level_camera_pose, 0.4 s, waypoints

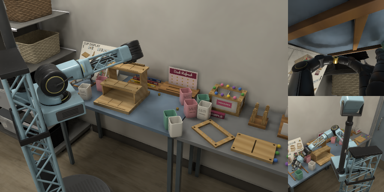R -542 981 1901, -55 66 52, -77 -15 -63, 12, tips 0 -20 158, 30 118 162, 0 15 160, -30 119 162. Base. Camera 1020, -2 52 85, 100 3 0
R364745725445566552423485437012t500500500i500500500m500500500r500500500 B500500500

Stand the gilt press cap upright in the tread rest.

R365750726445566552423485437000t500502499m500497498
